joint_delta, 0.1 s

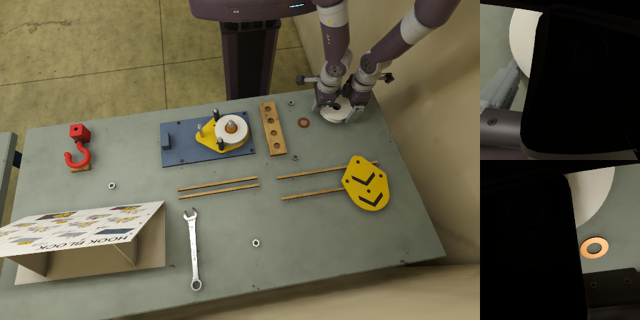R joints -57 61 40 55 0 25 -26, 295 169 25, -1 -1 -100, 99 -13 -1, 0. L joints 19 60 28 107 1 -16 -118, 311 278 26, 1 1 -100, -99 14 -1, 94. Torso joints 896. Base. Camera 792 -180 816, -39 6 -92, 15 99 0

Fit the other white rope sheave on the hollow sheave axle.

R497494497500499500504500 L497491500508479506524500 B500500500
